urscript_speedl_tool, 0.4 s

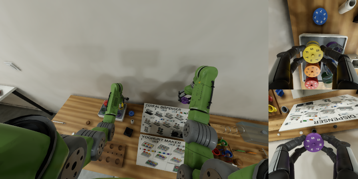R 377 561 367, 0 100 1, -96 0 29, 39, tips 19 -26 146, 18 29 146, -18 29 146, -18 -26 146. L -136 777 449, 0 100 -1, -19 -1 -98, 37, tips 19 25 146, 18 -28 146, -18 -29 146, -18 27 146. Base. Camera 882, 0 77 64, 100 0 0

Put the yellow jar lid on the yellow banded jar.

speedl(in_tool([0.000, 0.000, 0.000, 0.00, 0.00, 0.00]), a=5) # right
rq_move(206) # right
set_thumb([0.000, 0.000, 0.000]) # right
set_index([0.000, 0.000, 0.000]) # right
set_middle([0.000, 0.000, 0.000]) # right
set_ring([0.000, 0.000, 0.000]) # right
speedl(in_tool([0.000, 0.001, 0.038, 0.00, 0.00, 0.00]), a=5) # left
rq_move(211) # left
set_thumb([0.000, 0.000, 0.000]) # left
set_index([0.002, 0.000, 0.000]) # left
set_middle([0.002, 0.000, 0.000]) # left
set_ring([0.002, 0.000, 0.000]) # left
set_base([0.000, 0.000, 0.000])
